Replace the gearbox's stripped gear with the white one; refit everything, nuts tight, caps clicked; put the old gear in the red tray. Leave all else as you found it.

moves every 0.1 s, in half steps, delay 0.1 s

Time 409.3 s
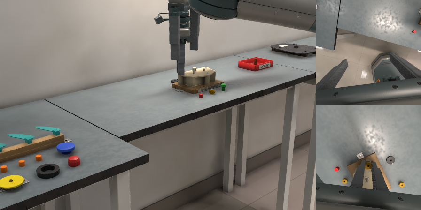C520 R520611645500600500510500599020e600537677 L519572551500600500544500590128e532520469

R503496500500654500500
R503496500500654500500
R503496500500656500500e494490492
R503496500500656500500
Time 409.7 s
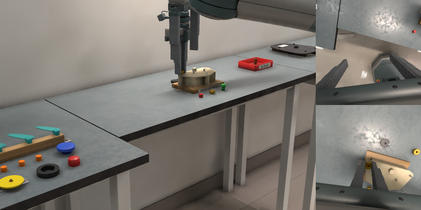C520 R520611645500600500581500559020e599536677 L519572551500600500544500590128e532520469

R503496500500654500500
R503496500500654500500
R503496500500646500500
R503496500500608500500
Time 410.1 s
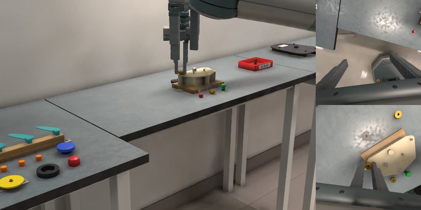C520 R520611645500600500598500480020e599534677 L519572551500600500544500590128e532520469

R503496500500564500500
hold
hold
hold
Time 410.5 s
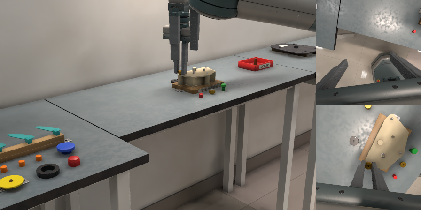C520 R520611645500600500584500445020e599534676 L519572551500600500544500590128e532520469

hold
R503496500500488500510
R503496500500470500500
R503496500500430500500
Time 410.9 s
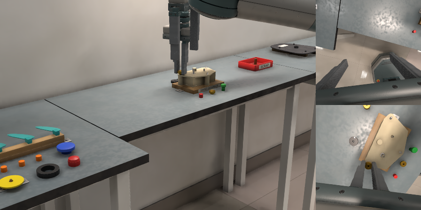C520 R520611645500600500585500447030e599534676 L519572551500600500544500590128e532520469

R503498500500394500500
R503500503500366500500
R503500503500354500500
R503498503500350500500
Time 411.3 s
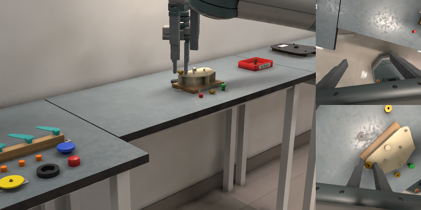C520 R520611645500600500600500500030e599535677 L519572551500600500544500590128e532520469

R503498500500348500500
R503498500500348500500
R503500500500348500500
R503498500500348500500
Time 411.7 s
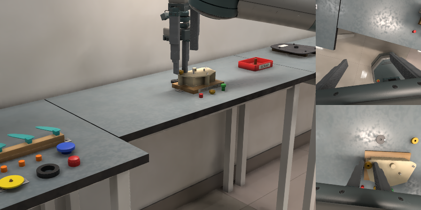C520 R520611645500600500575500566030e599536677 L519572551500600500544500590128e532520469

R502498501500348500500
R502498501498348499500
R502498501498348499500
R503498500498346499500
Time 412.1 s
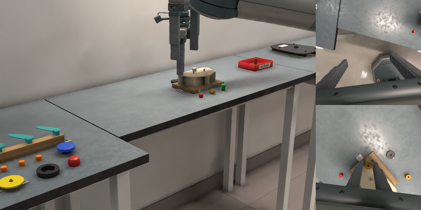C520 R520611645500600500493500600030e599538677 L519572551500600500544500590128e532520469

R503498500499346502500e497500497
R503498500499346502500
R503498500499348502500
R503498500500348500500
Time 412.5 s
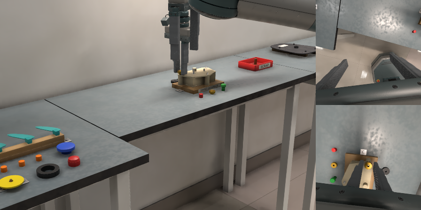C520 R520611645500600500421500562030e599538677 L519572551500600500544500590128e532520469

R503498500500348500500
R503498500500348500500
R503498500500348500500
R503498503500346500500
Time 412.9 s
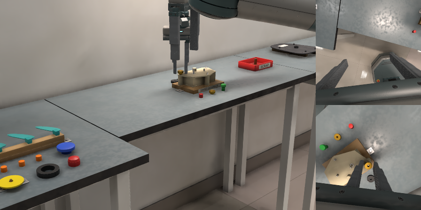C520 R520611645500600500401500484030e599539677 L519572551500600500544500590128e532520469

R503498503500346500500
R502498501500346500500
R503498500500348500500
R503498500500348500500
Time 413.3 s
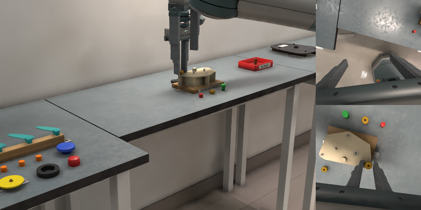C520 R520611645500600500446500416030e599539677 L519572551500600500544500590128e532520469

R503498500500356500500
R503498500500394500500
R503498500500438500500
hold
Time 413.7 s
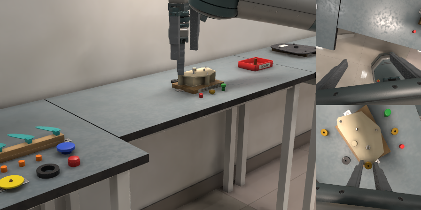C520 R520611645500600500514500401030e599540677 L519572551500600500544500590128e532520469

hold
hold
hold
R502498501500512500470
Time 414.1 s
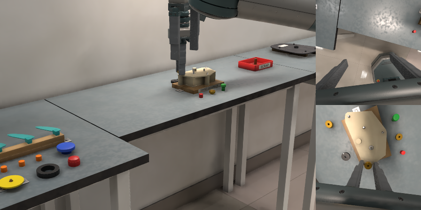C520 R520611645500600500520500402030e599540677 L519572551500600500544500590128e532520469

R502498501500530500500
R502498501500568500500
R503498500500604500500
R503498500500630500500
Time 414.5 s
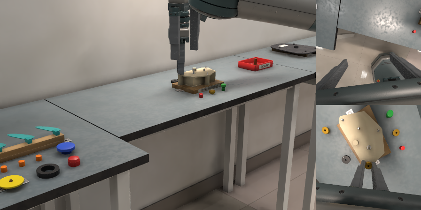C520 R520611645500600500492500400020e599540677 L519572551500600500544500590128e532520469

R503498500500642500500e498492496
R503498500500648500500
R503498500500648500500
R503498500500650500500
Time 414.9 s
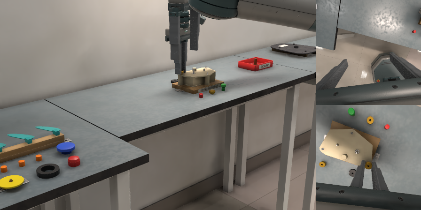C520 R520611645500600500424500435020e599539677 L519572551500600500544500590128e532520469

R503498500500650500500
R503498500500650500500
R503498500500650500500
R503496500500650500500
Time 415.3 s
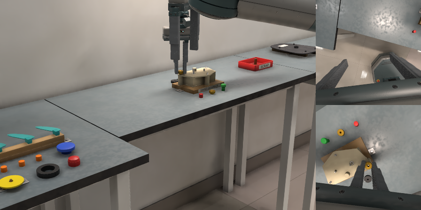C520 R520611645500600500401500510020e599538677 L519572551500600500544500590128e532520469

R503496500500650500500
R503496500500650500500
R503496500501650498500
R503496500501650498500
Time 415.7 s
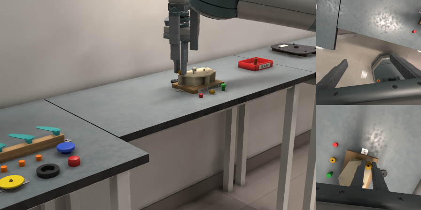C520 R520611645500600499439500579020e599538677 L519572551500600500544500590128e532520469

R503496500501648498500
R503496500500648500500
R503496500502650501500
R503496500500650500500
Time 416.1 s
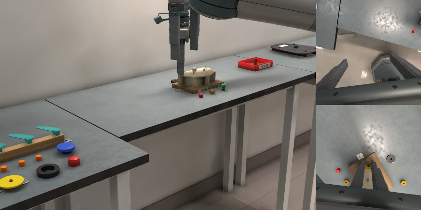C520 R520611645500600499515500599020e599537677 L519572551500600500544500590128e532520469

R503496500500650500500
R503496500501650498500e498490493
R503496500501642498500
R503496500501606498500
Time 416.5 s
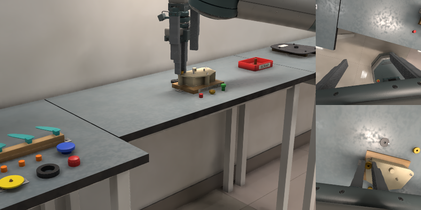C520 R520611645500600500581500558020e599536677 L519572551500600500544500590128e532520469

R503496500500564500500
hold
hold
hold
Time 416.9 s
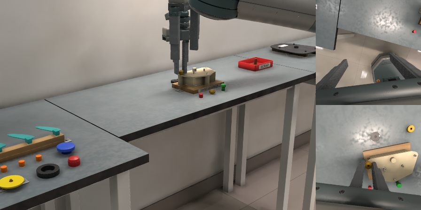C520 R520611645500600500594500535021e599535677 L519572551500600500544500590128e532520469

hold
R502496501500502500513
hold
hold
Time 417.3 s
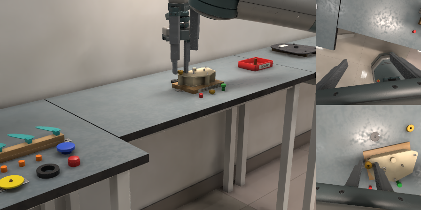C520 R520610645500600500594500534034e599535676 L519572551500600500544500590128e532520469

R503500500
R503496500
R503480500
R507462498500494500500
R524454487500456500500
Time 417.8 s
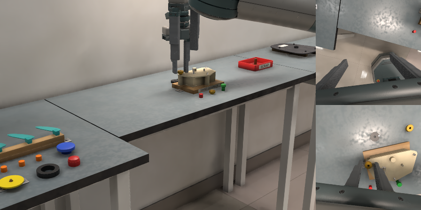C520 R520608645500600500594500534034e599534676 L519572551500600500544500590128e532520469

R546462474500414500500
R567478462500380500500
R577494456500364500500
R580508453500358500500
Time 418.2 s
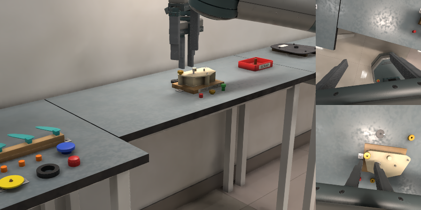C520 R528604640500600500563500577034e603532681 L519572551500600500544500590128e532520469

R581518451498356499500
R578528451498356499500
R577538453498354499500e516522519
R569550459498354499500
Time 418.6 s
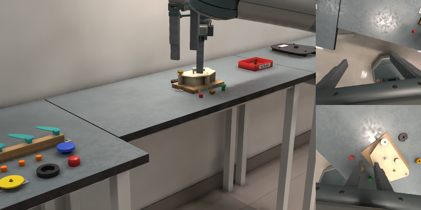C520 R540608632500600500490500600034e607535685 L519572551500600500544500590128e532520469

R561558465498356499500
R543558474498356499500
R527550484498362499500
R515534492498398499500
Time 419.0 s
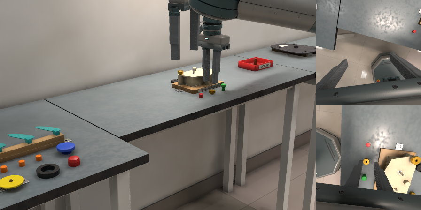C520 R548617627500600500423500564034e608540687 L519572551500600500544500590128e532521469

hold
hold
hold
hold
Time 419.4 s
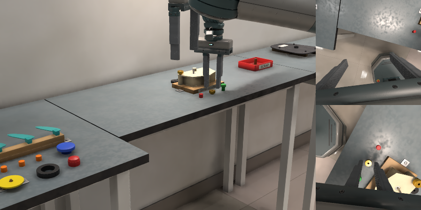C520 R549619627501600500409501542034e608542687 L519572551500600500544500590128e532520469

hold
R502514501
R502528501
R502534501
R502528501
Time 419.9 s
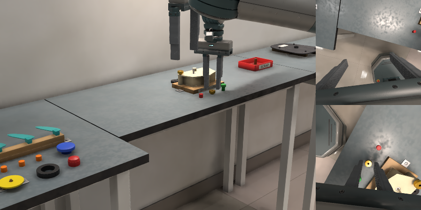C520 R549622627501600500409501542034e608544687 L519572551500600500544500590128e532521469

hold
R503508500
hold
hold
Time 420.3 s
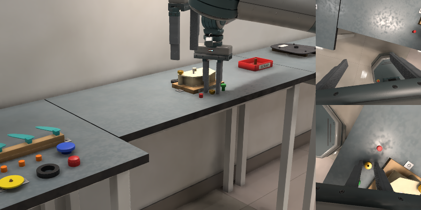C520 R548625627501600500409501542034e608545687 L519572551500600500544500590128e532521469

hold
R502498501502500501466
hold
hold
hold
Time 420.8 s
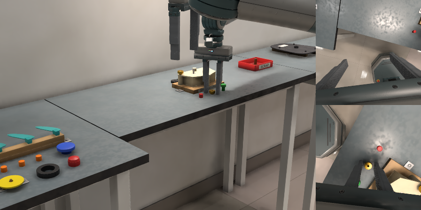C520 R548625627500600500409500542034e608545686 L519572551500600500544500590128e532521469

hold
hold
hold
hold
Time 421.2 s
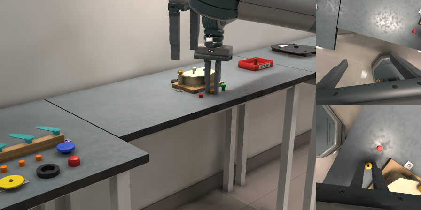C520 R548625627500600500409500542021e608545686 L519572551500600500544500590128e532521469

R503496500499492502500
R503486500499454502500
R502472501500412500500
R500454506500378500500
R500440513500362500500
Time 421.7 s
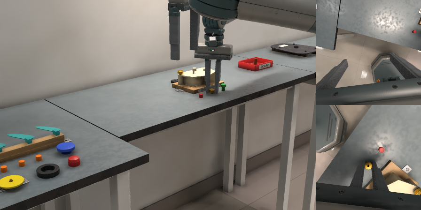C520 R548623627500600500401500516021e608543687 L519572551500600500544500590128e532521469

R499434523500358500500
R497432531500356500500
R495438540501356498500
R492446546501358498500e515474513
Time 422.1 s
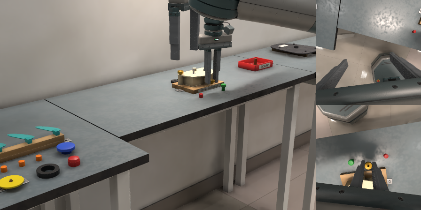C520 R548613630499600500418499443021e611538689 L519572551500600500544500590128e532521469

R491456553500360500500e515480513
R490466558500364500500e518488516
R491482553500362500500e515500513
R494496544500362500500e512506510
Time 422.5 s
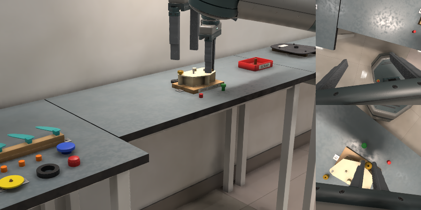C520 R546607639500600500479500402021e614536692 L519572551500600500544500590128e532520469

R497502529502388501500
R500502516502430501500
hold
hold
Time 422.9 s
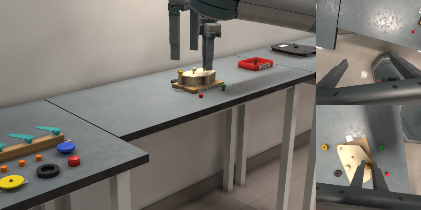C520 R545607643500600500535500406021e615536693 L519572551500600500544500590128e532521469

R502500501500496500500
hold
hold
R503500500
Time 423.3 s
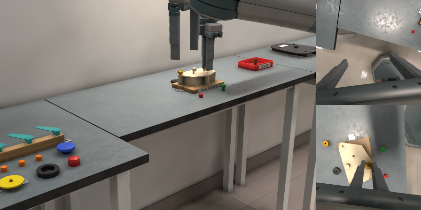C520 R545607643500600500537500407021e615536693 L519572551500600500544500590128e532521469

R504504498
R504508498
R503514500
R503516500
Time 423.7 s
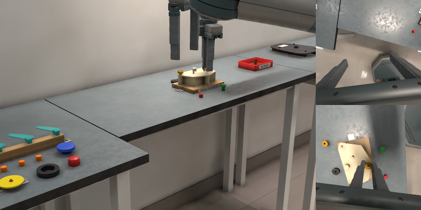C520 R545608643500600500537500407021e615537693 L519572551500600500544500590128e532521469

R502518501
hold
hold
hold
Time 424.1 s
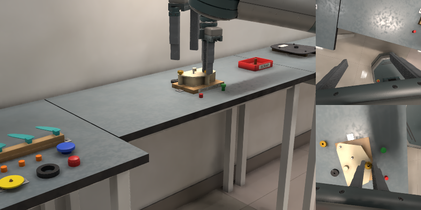C520 R545610643500600500537500407021e615538693 L519572551500600500544500590128e532521469

R501502498500546500500
R501502498500592500500
R501502498500632500500
R501502498500648500500
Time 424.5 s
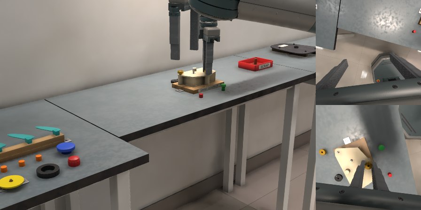C520 R545610643500600500502500400021e615538693 L519572551500600500544500590128e532521469

R503502500500652500500e497496497
R503502500500654500500
R503502500500654500500
R503502500500656500500
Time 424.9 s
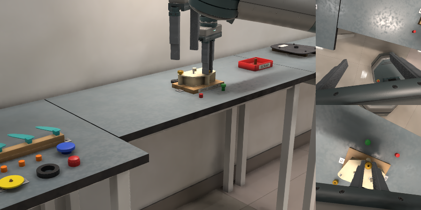C520 R545610643500600500428500431021e615538693 L519572551500600500544500590128e532520469

R503502500500656500500
R503502500500656500500
R503502500500656500500e495498496
R503502500500656500500
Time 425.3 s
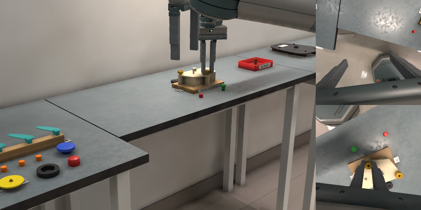C520 R545610643500600500400500507021e615537693 L519572551500600500544500590128e532520469

R503502500500656500500
R503500500500656500500
R503500500500656500500e495496496
R503500500500656500500
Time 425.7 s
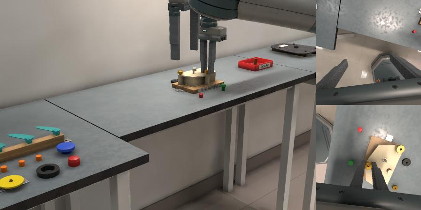C520 R545610643500600500439500579021e615537693 L519572551500600500544500590128e532521469

R503500500500656500500
R503500500500654500500
R503500500500654500500e494496495
R503500500500654500500
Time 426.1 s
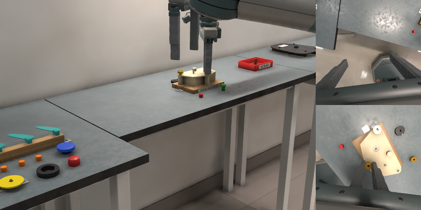C520 R545610643500600500518500598021e615536693 L519572551500600500544500590128e532520469

R503500500500654500500
R503500500500654500500e494494495
R503500500500654500500
R503500500500654500500
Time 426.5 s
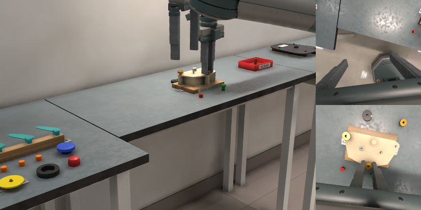C520 R545610643500600500585500553021e615534692 L519572551500600500544500590128e532520469

R503500500500654500500e494494495
R503500500500646500500
R501500498500608500500
R501500498500564500500
